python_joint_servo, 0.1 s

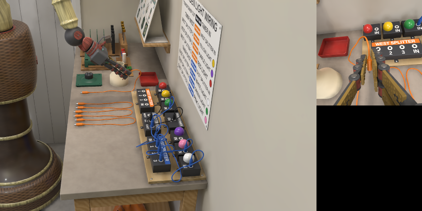R joints 52 25 42 88 110 36 38, 565 -438 132, 75 -7 -65, -18 -98 -10, 10. Torso joints 293. Base. Camera 179 -1851 831, 31 80 -51, 94 -34 5
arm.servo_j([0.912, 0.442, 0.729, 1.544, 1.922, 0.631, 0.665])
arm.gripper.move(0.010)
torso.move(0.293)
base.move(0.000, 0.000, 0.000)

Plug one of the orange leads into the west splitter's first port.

arm.servo_j([0.904, 0.505, 0.859, 1.380, 2.205, 0.813, 0.381])
arm.gripper.move(0.007)
